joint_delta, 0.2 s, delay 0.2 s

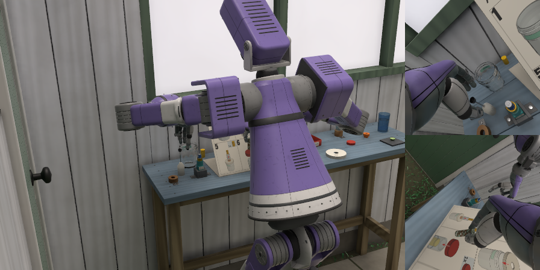R joints 46 52 -34 126 66 -63 -47, 429 -124 146, 43 -1 -90, 2 100 0, 2, tips 15 34 124, 16 58 126, 7 45 62, -10 43 56. L joints 96 46 -92 116 35 -75 77, 511 130 144, 5 7 -100, -100 3 -5, 46, tips 15 -16 125, 23 -77 125, 6 -78 126, -10 -40 66. Torso joints 470. Base. Camera -1179 708 863, 87 -34 -36, -37 -93 -3

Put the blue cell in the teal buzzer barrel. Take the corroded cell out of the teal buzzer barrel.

R500500500500500500500498t501512497i502487496m500500500r500500500 L485488536456529443587501t500500500i500499500m500500500r500500500 B500500500
